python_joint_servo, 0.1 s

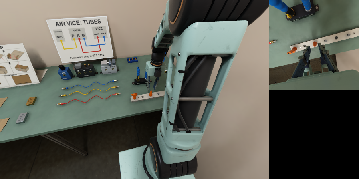R joints 5 14 -10 117 4 50 -17, 425 -98 101, 0 1 -100, -1 -100 -1, 34. Torso joints 323. Base. Camera -4 117 597, 65 -15 -75, -23 -97 0
arm.servo_j([0.090, 0.236, -0.179, 2.037, 0.066, 0.872, -0.298])
arm.gripper.move(0.034)
torso.move(0.323)
base.move(0.000, 0.000, 0.000)

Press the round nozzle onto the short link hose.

arm.servo_j([0.096, 0.233, -0.182, 2.063, 0.063, 0.853, -0.306])
